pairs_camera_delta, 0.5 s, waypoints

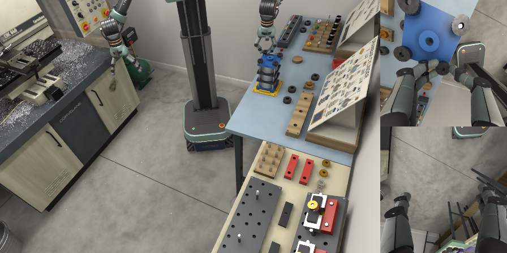R -336 -295 1370, 17 74 65, 98 -12 -12, 126, tips 0 -75 146, 12 74 147, -12 74 147. L 401 -406 1386, 15 66 74, -97 -5 24, 18, tips 0 18 145, 12 -17 146, -12 -17 146. Base. Camera 1866, -15 -66 -74

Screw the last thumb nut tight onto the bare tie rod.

R: position x=+0 y=+0 z=+0 rotation rx=+0.5 ry=-0.2 rz=+0.1 | L: position x=+2 y=-2 z=+1 rotation rx=+9.8 ry=+42.3 rz=+47.6 grip=-15 thumb thumb_x=+0 thumb_y=-10 thumb_z=-4 index index_x=+0 index_y=+8 index_z=-2 middle middle_x=+0 middle_y=+8 middle_z=-2 | base forward=+1 left=+0 turn_left=+0.0
